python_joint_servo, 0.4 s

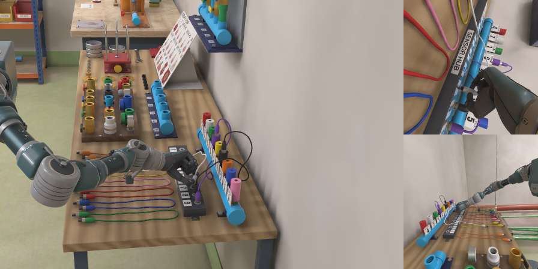R joints 59 52 -81 104 0 -39 9, 652 -170 53, 77 -40 -50, 47 88 1, 2, tips 18 35 107, 18 58 109, 7 45 62, -10 44 55, -22 42 51. Torso joints 646. Base. Camera 370 -1563 915, 18 88 -44, 98 -18 5
arm.servo_j([1.028, 0.910, -1.421, 1.815, 0.009, -0.689, 0.150])
arm.gripper.move(0.002)
arm.move_thumb(0.018, 0.035, 0.107)
arm.move_index(0.018, 0.058, 0.109)
arm.move_middle(0.007, 0.045, 0.062)
arm.move_ring(-0.010, 0.044, 0.055)
arm.move_little(-0.022, 0.042, 0.051)
torso.move(0.646)
base.move(0.000, 0.000, 0.000)

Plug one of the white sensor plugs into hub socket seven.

arm.servo_j([1.022, 0.908, -1.419, 1.816, 0.002, -0.691, 0.154])
arm.gripper.move(0.000)
arm.move_thumb(0.023, 0.064, 0.085)
arm.move_index(0.025, 0.031, 0.086)
arm.move_middle(0.007, 0.045, 0.063)
arm.move_little(-0.022, 0.042, 0.050)
